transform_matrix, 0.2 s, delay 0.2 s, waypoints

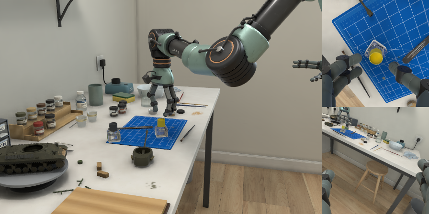R 499 -356 899, 36 92 -15, 90 -30 33, 126, tips 0 -75 146, 12 74 147, -12 74 147. L 451 446 846, 0 0 -100, 97 24 0, 42, tips 0 30 145, 12 -29 147, -12 -28 146. Camera -452 976 1162, 83 -48 -28, -50 -86 0
right matrix: -0.259 0.897 0.358 0.499 0.250 -0.296 0.922 -0.356 0.933 0.328 -0.148 0.899; gripper: 0.126; thumb: 0.000 -0.075 0.146; index: 0.012 0.074 0.147; middle: -0.012 0.074 0.147
left matrix: -0.245 0.970 0.001 0.451 0.970 0.245 0.003 0.446 0.003 0.001 -1.000 0.846; gripper: 0.042; thumb: 0.000 0.030 0.145; index: 0.012 -0.029 0.147; middle: -0.012 -0.028 0.146

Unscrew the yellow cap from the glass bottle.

right matrix: -0.259 0.897 0.359 0.499 0.250 -0.296 0.922 -0.356 0.933 0.329 -0.147 0.899
left matrix: -0.253 0.968 0.001 0.455 0.968 0.253 0.004 0.447 0.003 0.002 -1.000 0.823; gripper: 0.032; thumb: 0.000 0.025 0.145; index: 0.012 -0.023 0.147; middle: -0.012 -0.024 0.146
